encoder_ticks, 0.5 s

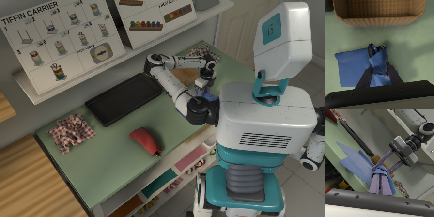R joints 4 17 -55 103 -34 0 -173, 397 147 809, 56 83 2, 62 -44 65, 6. L joints 95 44 -108 108 90 -76 -64, 434 193 798, 0 0 -100, 80 -60 0, 46. Torso joints 292. Base. Camera -703 302 1942, 67 7 -74, 11 -99 0
2091,2237,1422,3220,1658,2048,76,6,3133,2548,823,3274,3067,1185,1319,46,292,0,0,2048

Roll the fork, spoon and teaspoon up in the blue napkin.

2090,2236,1423,3220,1657,2049,75,6,3133,2548,824,3273,3067,1186,1319,38,292,0,0,2048
